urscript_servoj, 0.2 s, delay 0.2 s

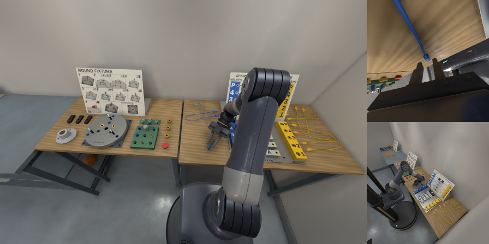R joints 9 50 90 20 85 18, 378 26 31, -59 44 -68, -59 -80 0, 27. Torso joints 502. Base. Camera 17 158 662, 63 4 -78, 6 -100 0
servoj([0.1573, 0.8667, 1.5630, 0.3454, 1.4861, 0.3102])
rq_move(193)
set_torso([0.502])
set_base([0.000, 0.000, 0.0000])

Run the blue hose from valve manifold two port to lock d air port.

servoj([0.1512, 0.8949, 1.5700, 0.3493, 1.4570, 0.2950])
set_base([0.000, 0.000, 0.0001])
